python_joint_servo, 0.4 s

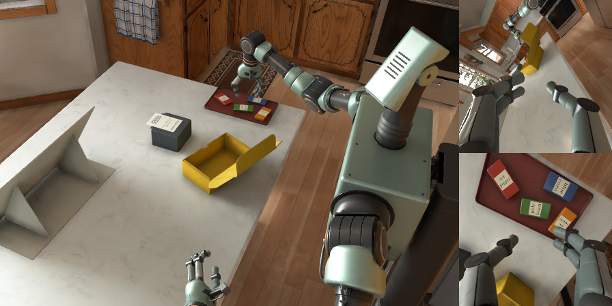R joints 42 43 60 28 -102 130, 547 -601 1041, 5 -9 -99, -88 -47 0, 56, tips 0 -37 146, 12 36 147, -12 37 147. L joints -23 63 113 139 -56 -58, 384 215 1088, 19 -96 -22, -63 5 -77, 34, tips 0 26 145, 12 -25 147, -12 -25 146. Torso joints 814. Base. Camera 152 836 2073, 22 -71 -67, -94 -34 4
right.servo_j([0.724, 0.745, 1.039, 0.494, -1.785, 2.271])
right.gripper.move(0.056)
right.move_thumb(0.000, -0.037, 0.146)
right.move_index(0.012, 0.036, 0.147)
right.move_middle(-0.012, 0.037, 0.147)
left.servo_j([-0.404, 1.100, 1.973, 2.431, -0.983, -1.013])
left.gripper.move(0.034)
left.move_thumb(0.000, 0.026, 0.145)
left.move_index(0.012, -0.025, 0.147)
left.move_middle(-0.012, -0.025, 0.146)
torso.move(0.814)
base.move(0.000, 0.000, 0.000)

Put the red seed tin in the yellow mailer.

right.servo_j([0.727, 0.744, 1.032, 0.493, -1.781, 2.268])
right.gripper.move(0.057)
right.move_middle(-0.012, 0.036, 0.147)
left.servo_j([-0.403, 1.099, 1.976, 2.426, -0.980, -1.008])
base.move(-0.045, -0.092, 0.119)
